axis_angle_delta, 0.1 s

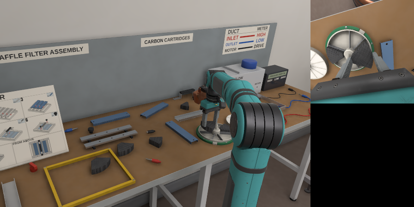R 397 -425 84, 0 -1 -100, 32 95 0, 60. Base. Camera -129 664 743, 56 -70 -44, -77 -64 4

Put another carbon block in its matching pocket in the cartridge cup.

position: -0.1 0.2 -1.6; rotation: 0.33 0.12 0.94 1.0; gripper: 5.0
base: 0.0 0.0 0.0
